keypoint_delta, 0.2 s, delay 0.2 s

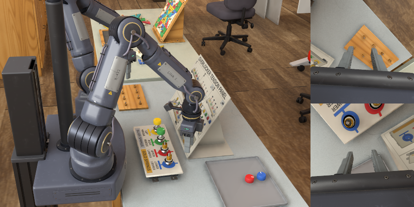R 135 867 1242, -1 100 0, 31 0 95, 41. L -129 798 1697, 0 100 0, -74 0 67, 39. Base. Camera 1839, 1 49 87, 100 -1 0

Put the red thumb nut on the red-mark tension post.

R591518452537499498464500499 L500500500500500500500500500 B500500500
